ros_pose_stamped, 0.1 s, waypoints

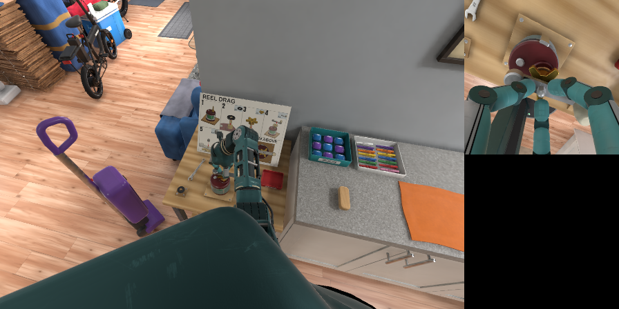R 215 496 159, -4 1 -100, 74 -67 -3, 18, tips 0 -17 152, 15 9 152, -15 9 152. Base. Head 66 54. Camera 60 67 897, 24 54 -81, 91 -41 0
pose: {position: {x: 0.2148, y: 0.4959, z: 0.1594}, orientation: {x: -0.913, y: -0.407, z: 0.016, w: 0.010}}
gripper: {position: 0.0182}
thumb: {thumb_x: 0.0000, thumb_y: -0.0175, thumb_z: 0.1525}
index: {index_x: 0.0149, index_y: 0.0086, index_z: 0.1522}
middle: {middle_x: -0.0152, middle_y: 0.0087, middle_z: 0.1523}
base: {forward: 0.0000, left: 0.0000, turn_left: 0.000}
head: {pan: 1.150, tilt: 0.942}

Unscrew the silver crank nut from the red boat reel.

pose: {position: {x: 0.2148, y: 0.4957, z: 0.1595}, orientation: {x: -0.911, y: -0.413, z: 0.017, w: 0.012}}
gripper: {position: 0.0138}
thumb: {thumb_x: 0.0000, thumb_y: -0.0135, thumb_z: 0.1525}
index: {index_x: 0.0119, index_y: 0.0066, index_z: 0.1522}
middle: {middle_x: -0.0121, middle_y: 0.0068, middle_z: 0.1523}
base: {forward: 0.0001, left: 0.0000, turn_left: -0.001}
